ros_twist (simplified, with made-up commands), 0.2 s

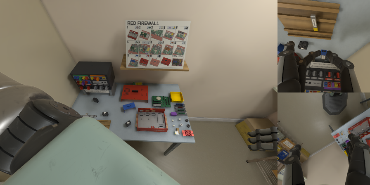R 384 -271 1329, 0 0 -100, 0 100 0, 126, tips 0 -75 145, 23 74 147, 0 74 147, -23 74 147. L 164 554 972, 44 24 -87, -52 85 -2, 10, tips 0 15 145, 23 -84 143, 0 -13 147, -23 -80 144. Base. Camera 116 44 1656, 54 36 -76, 56 -83 0

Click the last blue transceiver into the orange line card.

right_twist: {linear: {x: 0.000, y: 0.000, z: 0.000}, angular: {x: 0.00, y: 0.00, z: 0.00}}
right_gripper: {position: 0.126}
right_thumb: {thumb_x: 0.000, thumb_y: 0.000, thumb_z: 0.000}
right_index: {index_x: 0.000, index_y: 0.000, index_z: 0.000}
right_middle: {middle_x: 0.000, middle_y: 0.000, middle_z: 0.000}
right_ring: {ring_x: 0.000, ring_y: 0.000, ring_z: 0.000}
left_twist: {linear: {x: 0.177, y: 0.034, z: 0.121}, angular: {x: 0.00, y: 0.00, z: 0.00}}
left_gripper: {position: 0.000}
left_thumb: {thumb_x: 0.000, thumb_y: 0.000, thumb_z: 0.000}
left_index: {index_x: 0.000, index_y: -0.008, index_z: -0.007}
left_middle: {middle_x: 0.000, middle_y: 0.000, middle_z: 0.000}
left_ring: {ring_x: 0.000, ring_y: 0.000, ring_z: 0.000}
cmd_vel: {linear: {x: 0.000, y: 0.000}, angular: {z: 0.00}}
